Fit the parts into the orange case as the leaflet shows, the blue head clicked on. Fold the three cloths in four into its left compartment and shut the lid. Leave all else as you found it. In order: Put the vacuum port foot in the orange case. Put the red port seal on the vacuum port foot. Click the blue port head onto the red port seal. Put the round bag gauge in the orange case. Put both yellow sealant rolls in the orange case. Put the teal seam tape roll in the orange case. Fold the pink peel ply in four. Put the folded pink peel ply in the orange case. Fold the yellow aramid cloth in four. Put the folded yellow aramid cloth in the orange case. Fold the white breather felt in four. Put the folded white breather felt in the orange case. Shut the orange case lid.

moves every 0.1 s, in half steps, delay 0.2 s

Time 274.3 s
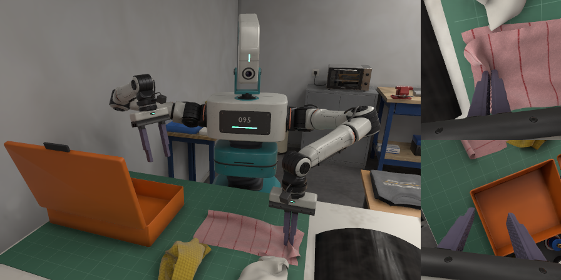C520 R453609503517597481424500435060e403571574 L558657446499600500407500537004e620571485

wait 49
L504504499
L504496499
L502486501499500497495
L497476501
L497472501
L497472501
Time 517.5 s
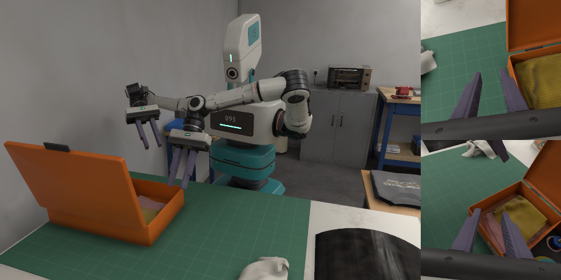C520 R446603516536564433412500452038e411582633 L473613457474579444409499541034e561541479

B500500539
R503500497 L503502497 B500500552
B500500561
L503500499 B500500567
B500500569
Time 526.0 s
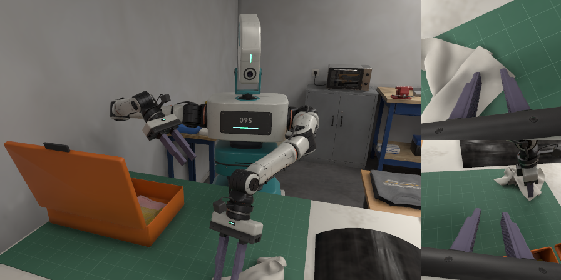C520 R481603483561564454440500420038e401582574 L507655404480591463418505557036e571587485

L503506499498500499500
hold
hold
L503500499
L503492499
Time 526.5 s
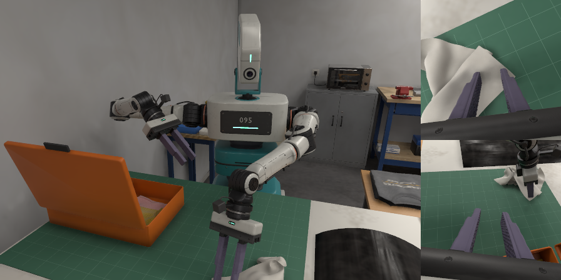C520 R481603483561564454440500420038e401582574 L507655404480590462418506557037e572587485

L501488498
L497488501499498497497
L492492504
L490496505500500500495
L487498506
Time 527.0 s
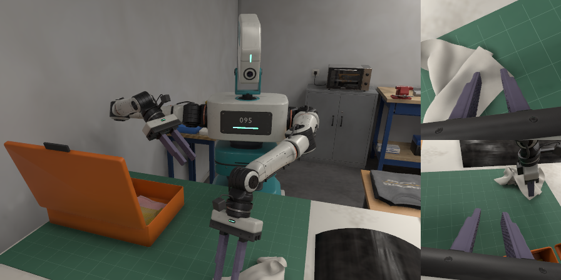C520 R481603483561564454440500420038e401582574 L507653404481591462418506556037e571585485

L485500507503500503500
L487504506502500505500
L492510504503500503500
L497512501
L497512501
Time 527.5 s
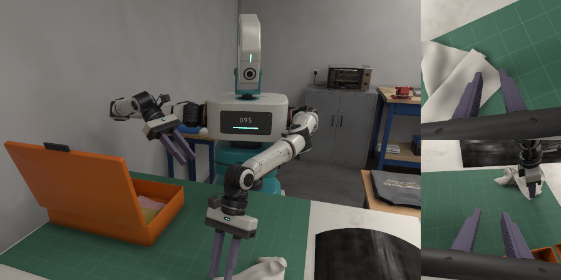C520 R481603483561564454440500420038e401582574 L504653406479591463418504556032e569586485

L500508500
hold
L500500500499500502497
hold
hold
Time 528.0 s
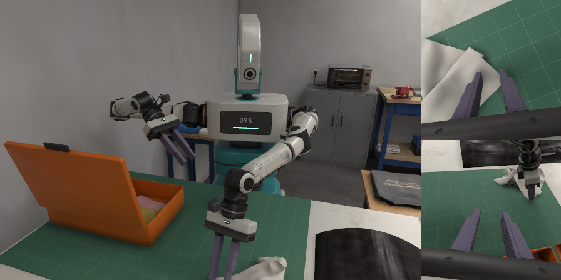C520 R481603483561564454440500420038e401582574 L504655406479591464417503556032e569587486

L500500500500500500496
L500500500500500500508
hold
hold
hold
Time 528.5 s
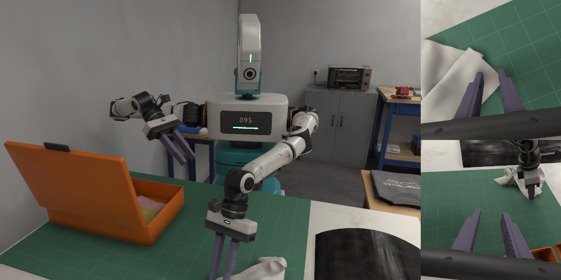C520 R481603483561564454440500420038e401582574 L504655406478591464417503556028e570587485

hold
hold
L500498500
hold
L500500500
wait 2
L501506498
L499510497
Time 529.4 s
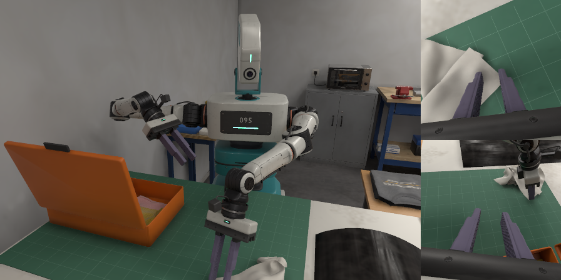C520 R481603483561564454440500420038e401582574 L504655406478591464417503556030e570587485

L499512497
L499514497
L499514497501500498500
hold
hold
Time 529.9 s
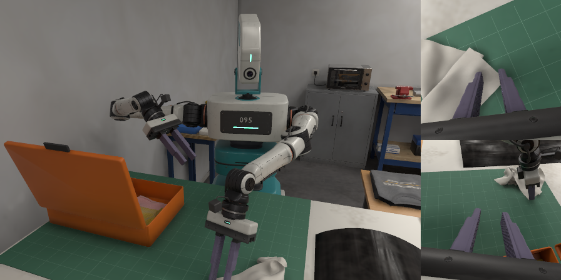C520 R482603483561564454440500420038e401582574 L504655406478591464417502556030e569588486

L499512497500500500497
hold
hold
L501510498499500497500
L501510498499500497496
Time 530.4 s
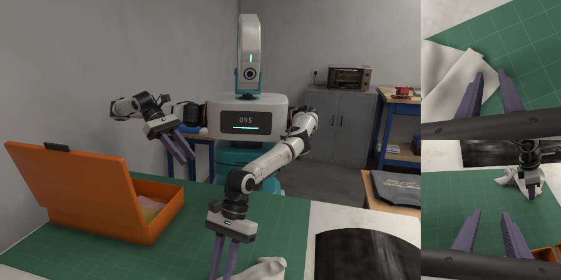C520 R481603483561564454440500420038e401582574 L503655406478591464418502557027e568588486

hold
L503510499500500500496
hold
L503510497501498498496
hold
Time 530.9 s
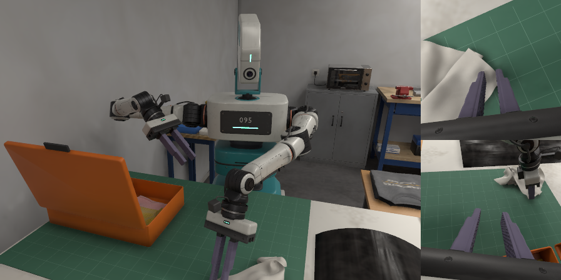C520 R481603483561564454440500420038e401582574 L503655406477590464418502557020e569588486

L503510499499500497496
hold
L503510499501500498497
hold
hold
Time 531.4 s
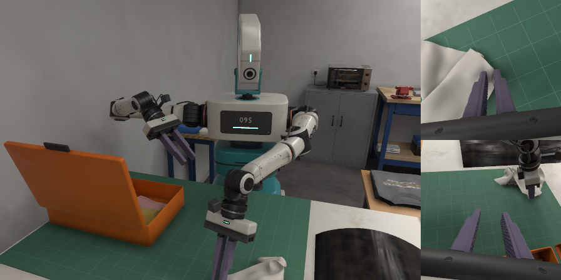C520 R481603483561564454440500420038e401582574 L503655406478590463418503557009e569588486

hold
L503510499501500498495
L503510499501500498495
hold
L502510501500500500500
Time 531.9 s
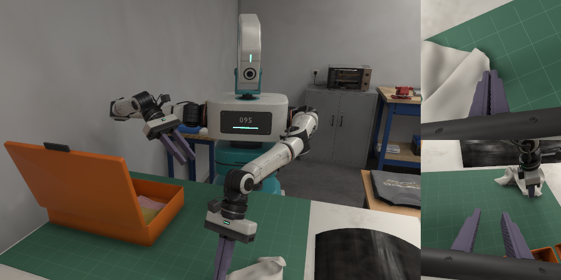C520 R481603483561564454440500420038e401582574 L503655406478591464418503557002e568588486

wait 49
L502508501
hold
L502506501
hold
L502504501
hold
L502502501
hold
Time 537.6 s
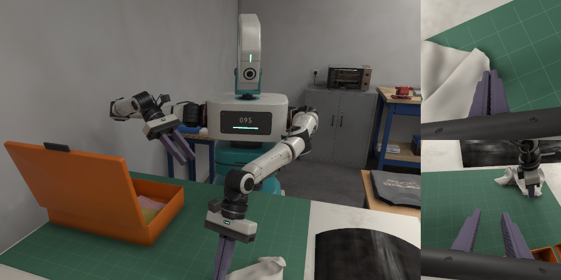C520 R481603483561564454440500420038e401582574 L503655406478591464418503557002e569588486

hold
hold
L501502498
hold
L500502500
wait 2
L502496501
L503488503499500502500
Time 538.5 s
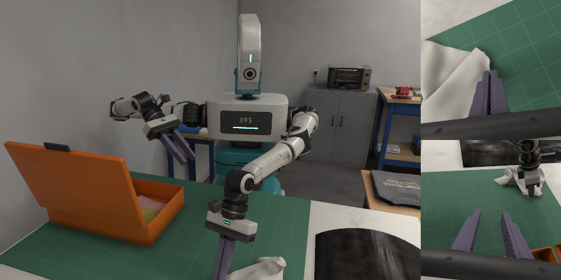C520 R481603483561564454440500420038e401582574 L504655406478591464418503557002e569588486

L507480505
L509476505499500504500
L508474507499500504500
L508474507499500504500
L508476507499500504500
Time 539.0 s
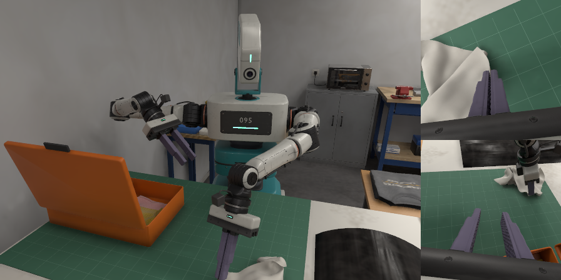C520 R481603483561564454440500420038e401582574 L505651407476590463417502556002e574584484

L509476505499500504500
L507480505
L505486504499502502500
L503494503
hold
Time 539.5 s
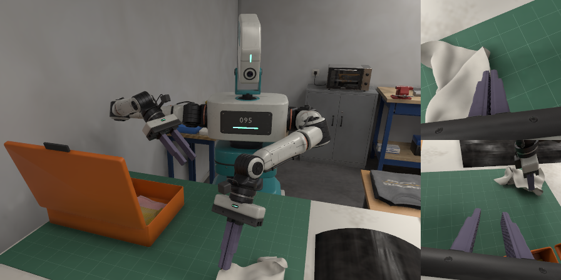C520 R481603483561564454440500420038e401582574 L507645409474589462418500557002e582579483

hold
R500500500499500497500 L506484502
R502500501497498497503 L511464504499498497500
R504502501496498494500 L519444507498498495500
R504504501494498492504 L523434512498500495500
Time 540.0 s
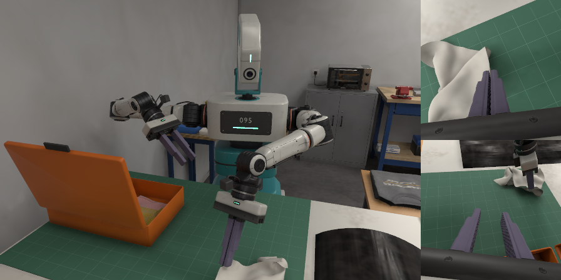C520 R481603483562563454440500420038e401582574 L508642409474588461418500557002e584577482

R501504503494496492500 L525430513498500495500
R501502503494496492500 L526430516496500494500
R504502501494498492500 L524430517496500494500
R504504501494498492500 L524430517498500495500
R504506501494496492500 L523432519498500495500
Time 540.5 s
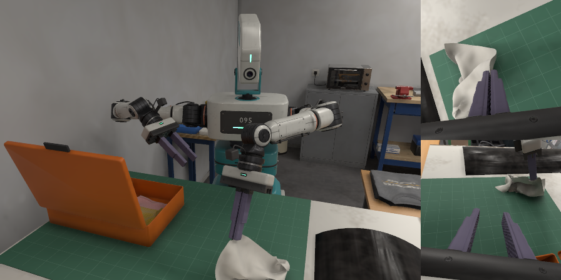C520 R482604483568556453443500418042e401585578 L515623413478588458418507556002e590566484

R504506501494496492503 L521432518498500495500
R505504504494496492500 L520432522498500495500
R505504504495496490500 L521432524498500493500
R506506502493494489500 L521432524498500493500
R506508500493494491500 L520432526498500495500
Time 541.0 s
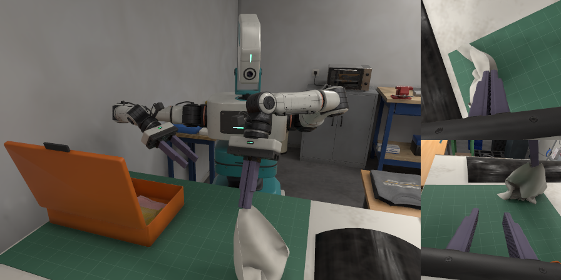C520 R483605484574548452446500416045e401587582 L521604418482588455418512556002e595555488

R508508501494496492500 L522434527498500495500e508460524
R509508503495496490500 L522434527498500493500
R508506503495496490500 L522432529498500493500
R506508500495496490503 L521432531498500495500
R508508501494494492500 L522434529498498495500
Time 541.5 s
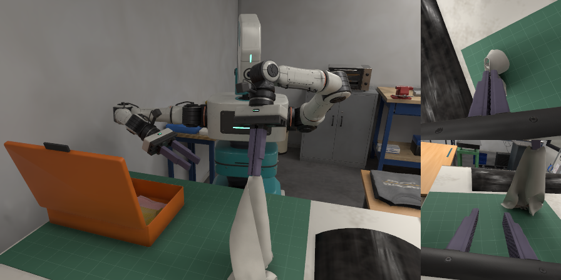C520 R486607485580538453450500414045e401589584 L527585426487587453419518556002e598545494

R510508501494494492500 L521434531498498493500
R508506501493496489500 L518434532498500493500
R508508501495496490500 L518436534498500493500
R508508501495496490500 L518436534498500493500
R510508501495494490500 L517436536500498494500
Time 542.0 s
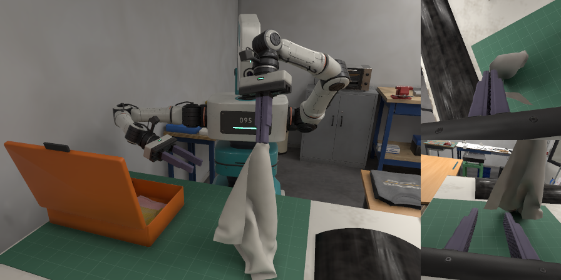C520 R488609485585528455454500411048e401590584 L533567434492587451420524555002e599537501

R509506503495494490500 L516438538501498492500
R510506501495494490500 L516438538501498492500
R510508501495494490500 L514436539501498492500
R510508501495494490500 L514436539501498492500
R510506501495494490500 L513438541501498492500
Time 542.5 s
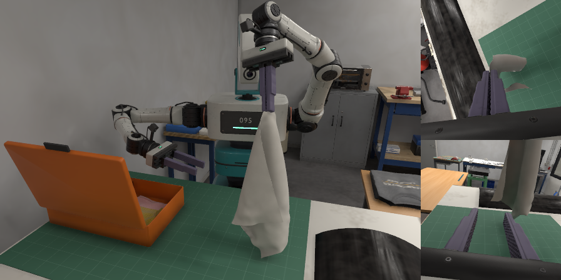C520 R491611485590517459459500409048e401590582 L537549444499587451421529554002e595530509

R510506501497496490500 L513442541501498492500
R508506501496496492500 L510454533
R506504500498498495500 L507468524499500496500
L505484510
hold
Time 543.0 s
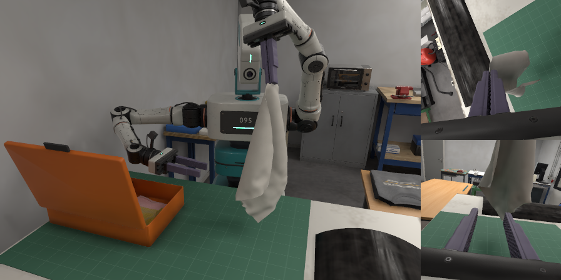C520 R493613485593508463463500407048e401591578 L540534455504587451422533553002e586525517

hold
hold
hold
hold
hold
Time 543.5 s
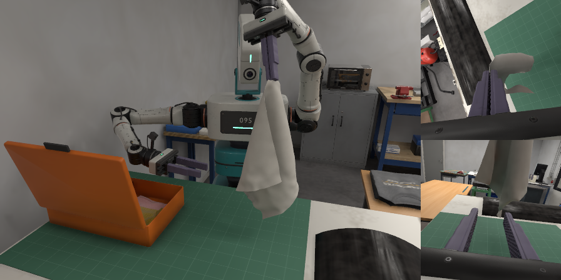C520 R493613485593507463463500407048e401591577 L541533455505587451423534553002e585524518

hold
hold
hold
hold
hold
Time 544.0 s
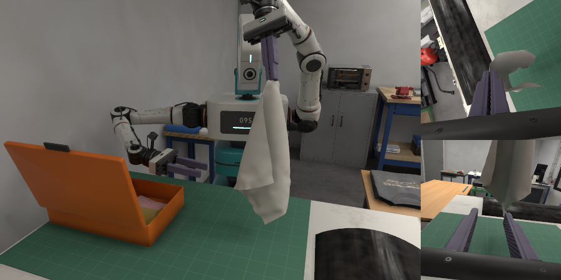C520 R493613485592507463463500407048e401591577 L541533455505587451423534553002e585524518

hold
hold
hold
hold
hold
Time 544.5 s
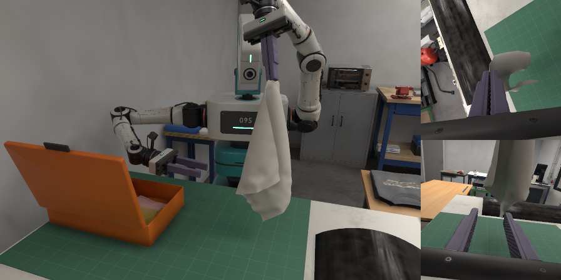C520 R493613485592507463463500407048e401591577 L541533455505587451423534553002e585524518

hold
hold
hold
hold
hold
